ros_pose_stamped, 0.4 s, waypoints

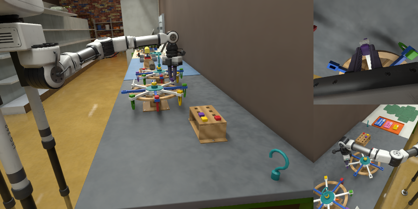R 810 298 126, -1 -1 -100, 61 -79 0, 19. Base. Camera 497 -791 402, 18 92 -36, 98 -21 -6
pose: {position: {x: 0.8101, y: 0.2976, z: 0.1259}, orientation: {x: 0.946, y: 0.323, z: -0.009, w: 0.004}}
gripper: {position: 0.0189}
base: {forward: 0.0000, left: 0.0000, turn_left: 0.000}

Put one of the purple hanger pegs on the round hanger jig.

pose: {position: {x: 0.8102, y: 0.2976, z: 0.1151}, orientation: {x: 0.946, y: 0.323, z: -0.009, w: 0.004}}
gripper: {position: 0.0000}
